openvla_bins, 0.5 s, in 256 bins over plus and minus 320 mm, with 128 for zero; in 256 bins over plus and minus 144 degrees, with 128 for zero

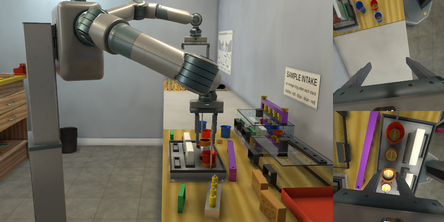R 156 119 1293, -1 98 22, -100 -1 -1, 53. L 167 -267 1878, 0 97 22, -100 -2 6, 128. Base. Camera 483, 0 -98 -22

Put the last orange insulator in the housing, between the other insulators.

128 139 130 128 128 128 85 128 128 128 128 128 128 255 128 128 128
